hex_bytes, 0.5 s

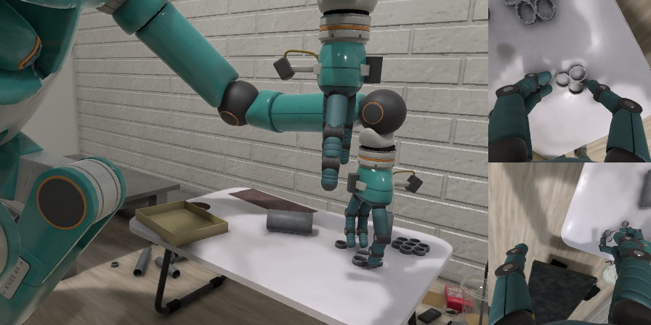R 117 101 474, 0 100 0, 27 0 96, 126, tips 0 -75 146, 12 74 147, -12 74 147. L 219 278 610, -1 100 1, 7 1 -100, 54, tips 0 36 146, 12 -35 147, -12 -35 147. Camera 560, 1 21 98, 100 -3 0

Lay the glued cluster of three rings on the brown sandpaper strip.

800800800800800800000800800800800800800800800800807811869800800800930800800800800800800800800800
